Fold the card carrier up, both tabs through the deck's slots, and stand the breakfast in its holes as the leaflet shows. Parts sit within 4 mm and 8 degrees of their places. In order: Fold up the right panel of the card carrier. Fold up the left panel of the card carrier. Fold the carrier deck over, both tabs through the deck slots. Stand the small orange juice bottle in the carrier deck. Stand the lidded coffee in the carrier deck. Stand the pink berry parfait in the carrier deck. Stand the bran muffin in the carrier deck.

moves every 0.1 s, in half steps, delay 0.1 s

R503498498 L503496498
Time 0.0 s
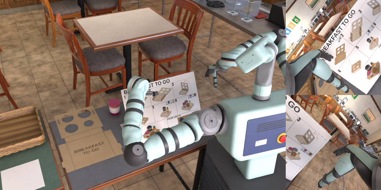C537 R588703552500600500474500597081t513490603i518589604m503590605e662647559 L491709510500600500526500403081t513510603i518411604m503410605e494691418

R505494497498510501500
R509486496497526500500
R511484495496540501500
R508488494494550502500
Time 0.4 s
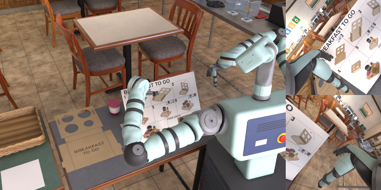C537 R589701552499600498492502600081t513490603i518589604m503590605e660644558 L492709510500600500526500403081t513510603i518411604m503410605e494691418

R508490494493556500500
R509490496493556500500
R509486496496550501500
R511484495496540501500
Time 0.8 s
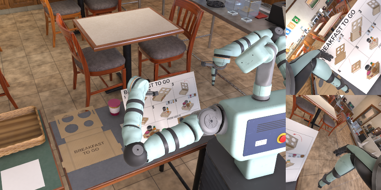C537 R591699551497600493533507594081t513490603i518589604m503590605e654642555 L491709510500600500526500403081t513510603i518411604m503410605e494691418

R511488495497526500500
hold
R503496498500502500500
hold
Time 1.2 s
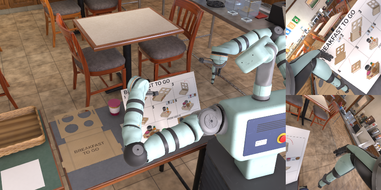C537 R592698550496600492543509590081t513490603i518589604m503590605e653641554 L491709510500600500526500403081t513510603i518411604m503410605e494691418

hold
hold
hold
R505494497
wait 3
L506496501500504500500
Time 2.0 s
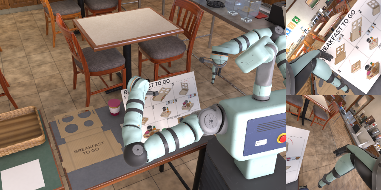C537 R592697550496600492543509590081t513490603i518589604m503590605e653641554 L492709510500600500526500403081t513510603i518411604m503410605e494691418

L515494507497516500500e492504516
L529490516495538496500e481510535
Re499508506 L542482524494560495500e475514555
L551470527498576497500e474506567
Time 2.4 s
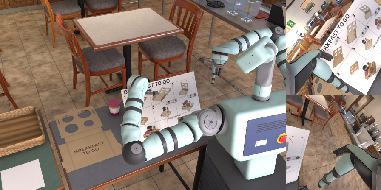C537 R592697550496600492543508590081t513490603i518589604m503590605e653641554 L496708512502600497505497400081t513510603i518411604m503410605e490693425

L553460523502580499500e475502569
L549456517506576501500e480496558
L537462511508560501500e487494544
L521472505506534501500e492494527
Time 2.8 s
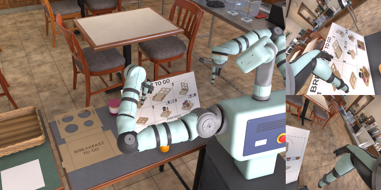C537 R592698550496600492543509590081t513490603i518589604m503590605e653641554 L506701518500600498450498413081t513510603i518411604m503410605e486692438

R503498498 L509486499502514499500
hold
hold
hold
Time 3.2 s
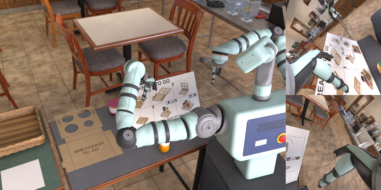C537 R592698550496600492543509590081t513490603i518589604m503590605e653642554 L507698518500600500441500419081t513510603i518411604m503410605e485692439

hold
hold
L505494497
hold
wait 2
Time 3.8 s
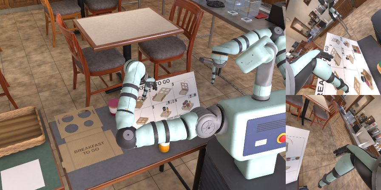C537 R592698550496600492543509590081t513490603i518589604m503590605e653642554 L508698518500600500441500419081t513510603i518411604m503410605e485692439

B499503502
B496513508
B491526516
B486538524
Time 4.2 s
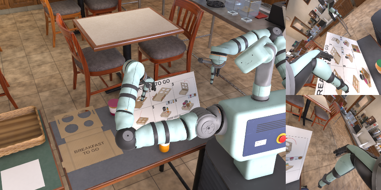C537 R586698547496600492541509591081t513490603i518589604m503590605e646641552 L503697513499600499444499417081t513510603i518411604m503410605e481692432

B482548530
B480554534
B480555535
B481552533
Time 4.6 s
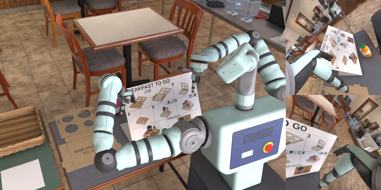C537 R555697527498600492532508594081t513490603i518589604m503590605e617641539 L476698484501600500452500412081t513510603i518411604m503410605e465692404

B483546529
B487536523
B492524516
B496512507
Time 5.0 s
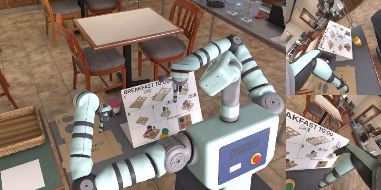C537 R537697512498600492525508596081t513490603i518589604m503590605e598642529 L460698464501600500458500409081t513510603i518411604m503411605e455691383

B500509503
B502518505
B503532509
B504544512
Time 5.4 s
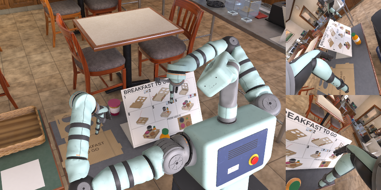C537 R530698510497600491523510597081t513490603i518589604m503590605e587642526 L455697461499600499460499408081t513510603i518411604m503410605e448692377

B505553515
B505557516
L504496499 B505557516
B504553515
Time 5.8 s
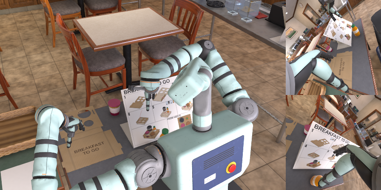C537 R500698496499600492519508598081t513490603i518589604m503590605e560642517 L427699443501600500465500407081t513510603i518411604m503410605e428692362

B504545513
B503533509
B502520505
hold
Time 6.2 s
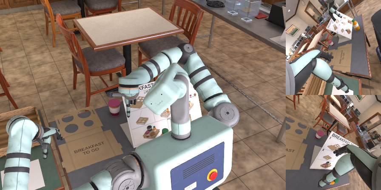C537 R484698488499600492516508598081t513490603i518589604m503590605e544642511 L413698433501600500467500406081t513510603i518411604m503411605e415692352

hold
hold
hold
hold
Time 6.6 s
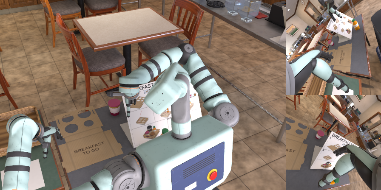C537 R486698489498600491516509598081t513490603i518589604m503590605e543642510 L415698434500600500467500406081t513510603i518411604m503410605e415692351

hold
hold
hold
R506498501 L506496501
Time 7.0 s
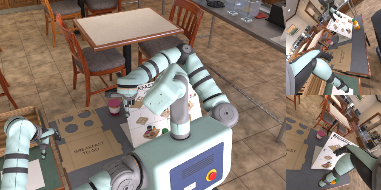C537 R485698488499600492516509598081t513490603i518589604m503590605e543642510 L414698433500600500467500406081t513510603i518411604m503410605e415692351

R503506500e498496494 L503506500e500504500
R500524500e499496488 L500524500499500498500e502516499
R498540501499500498500e497506490 L500540500e500530500
R500550503e495518493 L500550503e500542500
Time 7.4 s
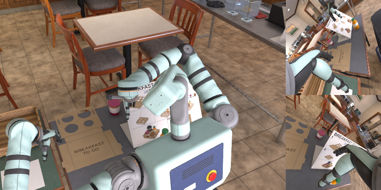C537 R485704489499600491516509598081t513490603i518589604m503590605e543642509 L414704433501600499467500406081t513510603i518411604m503410605e415696351

R501546502e495524496 L501546502e500548503
R504538499e496528498 L504536499e496548505
R505534497e496528498 L506534498e497548507
R507530495e498526497 L505530497e497548507
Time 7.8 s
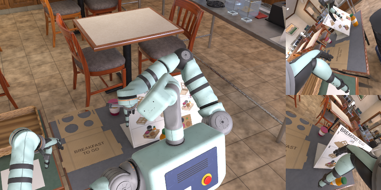C537 R485713489499600491516509598081t513490603i518589604m503590605e542646508 L413713434501600499467500406081t513510603i518411604m503410605e415704351

R507516495501500502500e503518493 L504516495e496538508
R504498495e505502489 L504500495501500502500e500514503
L505494497
hold
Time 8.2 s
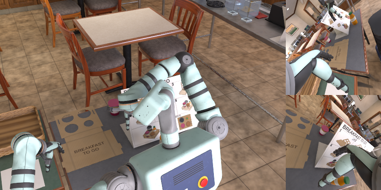C537 R485716488498600492516509598081t513490603i518589604m503590605e543649506 L413716433500600500467500406081t513510603i518411604m503410605e415711352

hold
hold
hold
Re497504502 Le492518513
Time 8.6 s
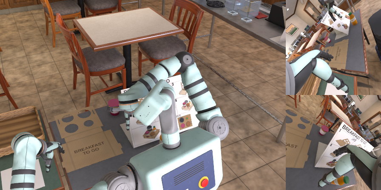C537 R485716488499600491516509598081t513490603i518589604m503590605e543649506 L414716433500600500467500406081t513510603i518411604m503410605e415711352

R504498499 Le486536522
Le486536525
Le485534530
hold
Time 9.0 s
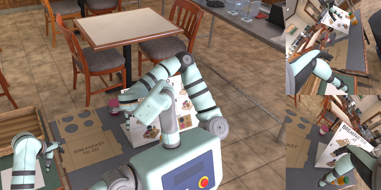C537 R485716488499600491516509598081t513490603i518589604m503590605e543649507 L414716433500600500467500406081t513510603i518411604m503410605e412719357

Le495512511
hold
hold
hold
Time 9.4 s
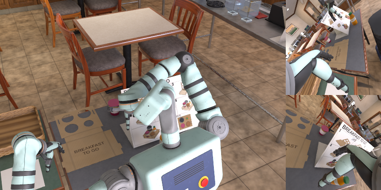C537 R485716488499600491516509598081t513490603i518589604m503590605e543649507 L414716433500600500467500406081t513510603i518411604m503410605e412720358

hold
Re494514512
Re488534528
Re484546536
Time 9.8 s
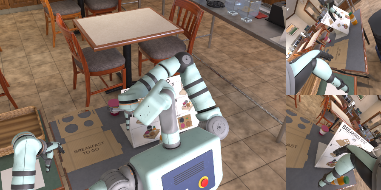C537 R485716488499600491516509598081t513490603i518589604m503590605e542652510 L414716433500600500467500406081t513510603i518411604m503410605e411720359

Re481548535
Re484538526
hold
hold
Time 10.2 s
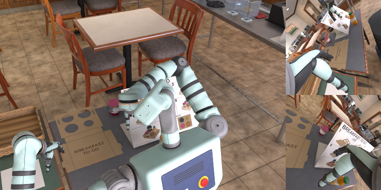C537 R485716488499600491516509598081t513490603i518589604m503590605e539659515 L414717433500600500467500406081t513510603i518411604m503410605e411720359

hold
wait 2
Li499500500m500508500
Li497500500m500529494
Li496500500m501547476
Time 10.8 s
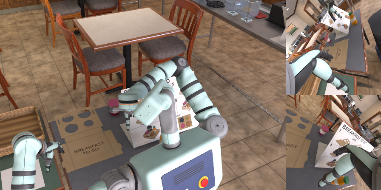C537 R485716488499600491516509598081t513490603i518589604m503590605e539659515 L414716433500600500467500406081t513510603i517411604m503421605e411720359

Li496500500m502543464
Lm502525466
hold
hold
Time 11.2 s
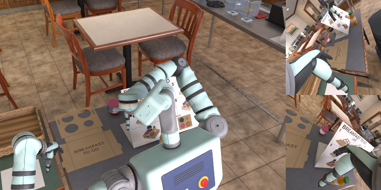C537 R485716488499600491516509598081t513490603i518589604m503590605e539659515 L414717433500600500467500406060t513511603i513412604m505463567e411720359

Lm500500495
hold
Ri499500500m500492500
Ri497500500m500471494
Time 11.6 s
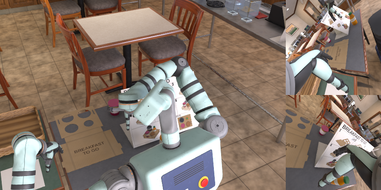C537 R485716488499600491516509598081t513490603i518589604m503588605e539659515 L414717433500600500467500406060t513511603i513412604m505463562e411720359

Ri496500500m501453476
Ri496500500m502457464
Rm502475466
hold
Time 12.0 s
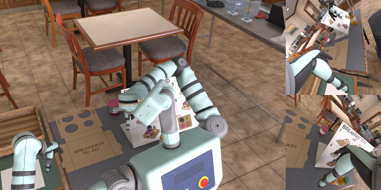C537 R485716488499600491516509598061t513490603i513588604m505538573e539659515 L414717433500600500467500406060t513511603i513412604m505463562e411720359

hold
Rm500500495
R501502502t500503501i500496501 L505502507t500497501i500504501
R495516506t500508501i500491498 L507518527500502500500t500492501i500509498
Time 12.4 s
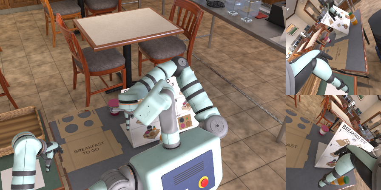C537 R485716489499600491516509598059t513490603i513587605m505537563e539660515 L414717434500600500467500406059t513510603i513413605m505463562e411721359

R485534513t500511497i500488492 L508536553500506500500t500489497i500512492
R473550521t500512493i500490490 L510548576500510500500t500488493i500510490
R469562525t500511487i500491487e469550515 L513552591503512500500t500489487i500509487
R467566523501502502500t500510489i500497494e466556514 L515552597503512500500t500490488i500508492e471504567
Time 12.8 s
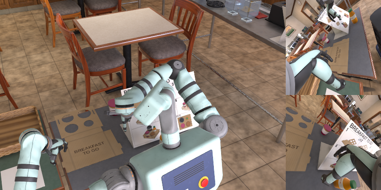C537 R479727493499600491516509598037t513504598i513571596m505537562e534667517 L415727450501600499461499408037t513496598i513429596m505463562e407720367

R468568520t500504493i500497495 L515548597503512500500t500494493i500503496e472508578
R468568520t500503497i500498499 L513546598503512500500t500497497i500503499e475518586
R471568521t500501501i500497499 L515548597504514502500i500501500e482536596
R474570526t500499500i500499500 L515554594506514501500t500496499i501506499m500500499e493556598
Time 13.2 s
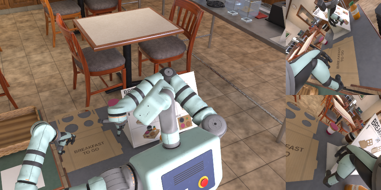C537 R472743497499600492517508598030t513510591i513568591m505537562e527679519 L417739471500600498452499412029t513490591i513434591m505463562e401723386

R478568531t500501500i500498500 L515562590504512499500t500497500i500501500m501500500e504566593
R482568530501502502500t500505499i501495499m500500498 L514576576503512500500t500499500e515570577
R487564526t500502499i500501500m500499500 L510582556504512502500t500499500m500500501e522570555
R494548516t500500499i500502500 L508574531504508502500e522558528
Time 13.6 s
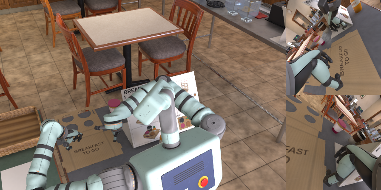C537 R467759504499600492518508598026t513513591i514564591m505537561e524690520 L419756488501600499444500417026t513487591i513435591m506463562e403737402

R500532507m500500501 L505556511e518544512
R503514500 L504526502
R502502499
hold
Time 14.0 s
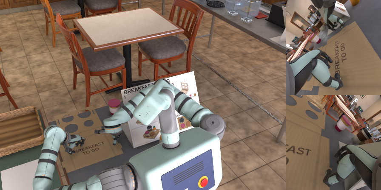C537 R466763505499600492518508598029t513511591i513568591m505537562e523693521 L419764489500600500443500418025t513486591i513435591m505463563e405742403

hold
R503506500498500501500 L503506500
R503514500 L503512500
R503516500 L503514500
R502514499 L502514499498500501500
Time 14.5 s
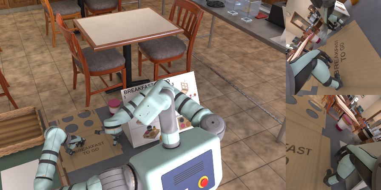C537 R466766505498600491518509598029t513511591i513568591m505537562e523695521 L420766490500600500443500418025t513486591i513435591m505463563e406744403

R503510498 L502514499
R504508499 L502512499
R503506500 L502510499
hold
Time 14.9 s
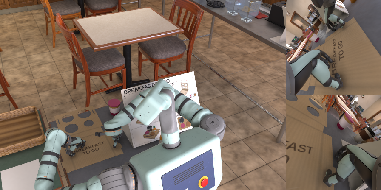C537 R466768505498600492518508598028t513511591i514567590m505537562e523696521 L419768490500600500443500418025t513486590i513435590m505463563e407745403

hold
R498500497497498500500i499501502
R491496494 Lt501501501i500499502
R488496494
